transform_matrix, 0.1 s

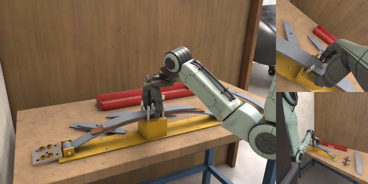R 536 -96 111, 2 -1 -100, 85 -52 2, 56, tips 19 18 148, 27 93 150, 5 94 150, -16 96 146. Base. Camera 85 653 516, 53 -77 -35, -82 -57 0
matrix: 0.524 0.851 0.020 0.536 0.852 -0.524 -0.013 -0.096 0.000 0.024 -1.000 0.111; gripper: 0.056; thumb: 0.019 0.018 0.148; index: 0.027 0.093 0.150; middle: 0.005 0.094 0.150; ring: -0.016 0.096 0.146
base: 0.000 0.000 0.000

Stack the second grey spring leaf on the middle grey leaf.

matrix: 0.524 0.851 0.022 0.535 0.852 -0.524 -0.012 -0.096 0.001 0.025 -1.000 0.108; gripper: 0.048; thumb: 0.019 0.022 0.148; index: 0.027 0.088 0.150; middle: 0.005 0.089 0.150; ring: -0.016 0.098 0.146
